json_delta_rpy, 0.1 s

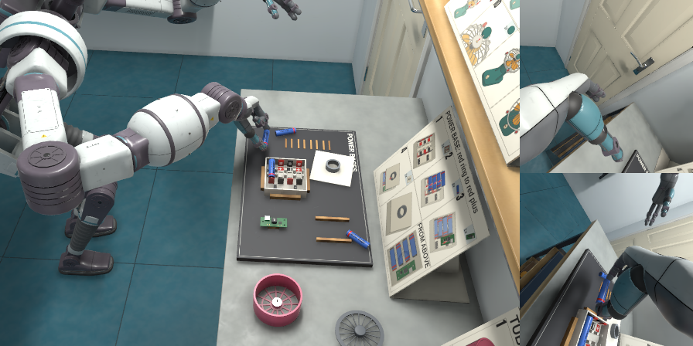R 690 -310 92, 53 -11 -84, 23 97 1, 38, tips 22 17 153, 21 97 154, 8 54 83. L 796 83 250, 55 -70 -46, -59 -71 37, 119, tips 21 14 152, 30 -130 154, 6 -130 154. Base. Camera 521 -1450 1131, 10 69 -72, 99 -10 4

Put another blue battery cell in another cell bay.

{"right": {"position": {"x": 11.6, "y": -18.7, "z": 1.8}, "rotation": {"roll": 0.5, "pitch": 0.5, "yaw": 1.1}, "grip": 0.19}}
